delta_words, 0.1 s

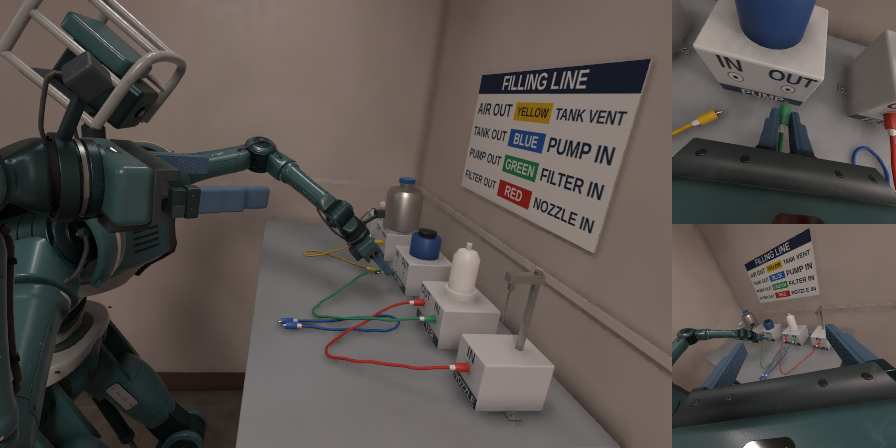R -108 90 423, 71 7 70, 69 8 -72, 110. L 183 430 1053, 70 71 9, 13 -1 -99, 15. Base. Camera 495, 3 29 96, 100 -10 0

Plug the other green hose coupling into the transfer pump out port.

L right 7 down 1 away 1 cw 1 close 14
